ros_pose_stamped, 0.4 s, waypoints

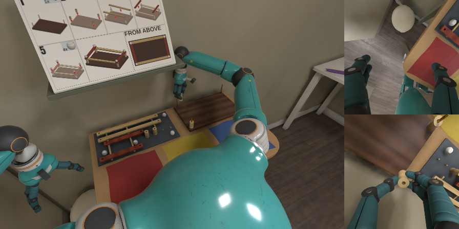R 553 -301 127, -3 3 -100, -44 90 4, 10, tips 0 -13 145, 12 16 146, -12 12 147. L 332 330 184, 0 -1 -100, 34 -94 1, 126, tips 0 75 145, 12 -74 147, -12 -74 147. Base. Camera -74 147 719, 61 -38 -69, -55 -84 -3
right_pose: {position: {x: 0.5529, y: -0.3009, z: 0.1266}, orientation: {x: 0.226, y: -0.974, z: -0.020, w: 0.010}}
right_gripper: {position: 0.0098}
right_thumb: {thumb_x: 0.0000, thumb_y: -0.0132, thumb_z: 0.1454}
right_index: {index_x: 0.0115, index_y: 0.0156, index_z: 0.1462}
right_middle: {middle_x: -0.0115, middle_y: 0.0118, middle_z: 0.1467}
left_pose: {position: {x: 0.3315, y: 0.3295, z: 0.1839}, orientation: {x: 0.985, y: 0.173, z: 0.002, w: 0.003}}
left_gripper: {position: 0.1261}
left_thumb: {thumb_x: 0.0000, thumb_y: 0.0751, thumb_z: 0.1454}
left_index: {index_x: 0.0115, index_y: -0.0741, index_z: 0.1465}
left_middle: {middle_x: -0.0115, middle_y: -0.0741, middle_z: 0.1465}
base: {forward: 0.0000, left: 0.0000, turn_left: 0.000}

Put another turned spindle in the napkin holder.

right_pose: {position: {x: 0.5805, y: -0.2988, z: 0.1259}, orientation: {x: 0.226, y: -0.974, z: -0.017, w: 0.007}}
right_gripper: {position: 0.0000}
right_thumb: {thumb_x: 0.0000, thumb_y: -0.0072, thumb_z: 0.1435}
right_index: {index_x: 0.0115, index_y: 0.0090, index_z: 0.1437}
right_middle: {middle_x: -0.0115, middle_y: 0.0090, middle_z: 0.1456}
base: {forward: -0.0002, left: 0.0002, turn_left: 0.000}
